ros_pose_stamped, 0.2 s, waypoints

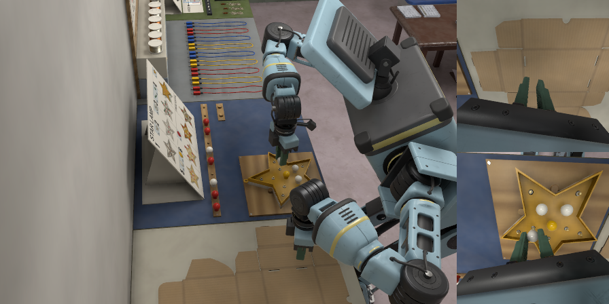R 377 -63 71, 1 0 -100, -36 93 0, 21. L 361 338 112, -1 0 -100, 13 99 0, 16. Base. Camera 569 1186 1222, -1 -74 -67, -100 0 1
right_pose: {position: {x: 0.3771, y: -0.0632, z: 0.0705}, orientation: {x: -0.182, y: 0.983, z: -0.001, w: 0.003}}
right_gripper: {position: 0.0207}
left_pose: {position: {x: 0.3608, y: 0.3384, z: 0.1120}, orientation: {x: -0.065, y: -0.998, z: 0.000, w: 0.004}}
left_gripper: {position: 0.0164}
base: {forward: 0.0000, left: 0.0000, turn_left: 0.000}

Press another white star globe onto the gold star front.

right_pose: {position: {x: 0.3772, y: -0.0631, z: 0.0631}, orientation: {x: -0.183, y: 0.983, z: 0.001, w: 0.003}}
right_gripper: {position: 0.0097}
left_pose: {position: {x: 0.3608, y: 0.3379, z: 0.1120}, orientation: {x: -0.065, y: -0.998, z: 0.000, w: 0.004}}
